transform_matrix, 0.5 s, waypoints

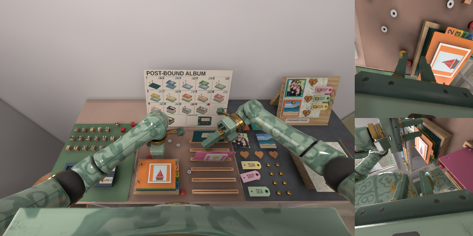R 343 -105 973, -47 81 -34, 17 -29 -94, 26. L 357 71 878, -1 1 -100, -100 0 1, 28. Base. Head 0 54. Camera 107 0 1473, 58 0 -81, 0 -100 0
right matrix: 0.863 0.174 -0.474 0.343 0.504 -0.295 0.812 -0.105 0.001 -0.940 -0.342 0.973; gripper: 0.026
left matrix: -0.002 -1.000 -0.013 0.357 -1.000 0.002 0.011 0.071 -0.011 0.013 -1.000 0.878; gripper: 0.028
base: 0.000 0.000 0.000
head: 0.000 0.948

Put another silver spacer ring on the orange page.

right matrix: 0.864 0.173 -0.473 0.343 0.504 -0.294 0.812 -0.105 0.002 -0.940 -0.341 0.973
left matrix: -0.003 -1.000 -0.004 0.450 -1.000 0.003 0.006 0.038 -0.006 0.004 -1.000 0.830
head: 0.002 0.947
